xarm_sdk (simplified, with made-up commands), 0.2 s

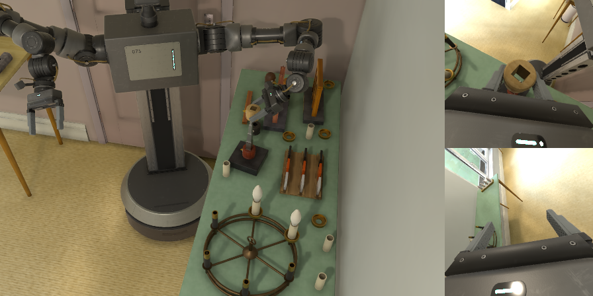R 515 -373 421, 81 -4 -58, -33 -86 -40, 110. L 414 342 291, -5 -77 -64, -100 7 0, 53. Base. Camera 1646 -3 1467, -67 13 -73, 17 98 1
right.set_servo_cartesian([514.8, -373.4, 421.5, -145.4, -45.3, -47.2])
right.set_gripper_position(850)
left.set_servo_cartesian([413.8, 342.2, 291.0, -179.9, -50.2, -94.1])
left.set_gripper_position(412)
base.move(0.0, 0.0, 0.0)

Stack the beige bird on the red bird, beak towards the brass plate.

right.set_servo_cartesian([514.6, -373.5, 421.6, -145.3, -45.4, -47.2])
left.set_servo_cartesian([400.6, 342.0, 283.9, -180.2, -49.8, -94.8])
left.set_gripper_position(317)
